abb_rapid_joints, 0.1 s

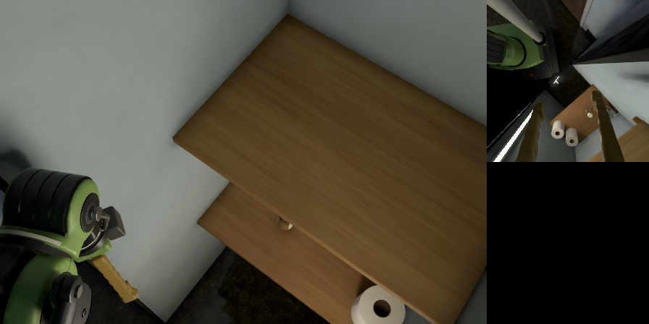R joints -62 -18 83 -3 88 58, 255 360 564, 5 0 -100, -6 100 0, 96. Torso joints 12. Camera 386 121 1317, 12 41 -90, 95 -30 -1
MoveAbsJ [-61.9,-17.5,83.0,-3.0,88.1,58.2], vmax, fine, tool0;
g_MoveTo 96.0;
Set_torso [11.9];

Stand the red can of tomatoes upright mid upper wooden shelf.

MoveAbsJ [-61.6,-16.6,88.0,-6.6,84.9,52.2], vmax, fine, tool0;
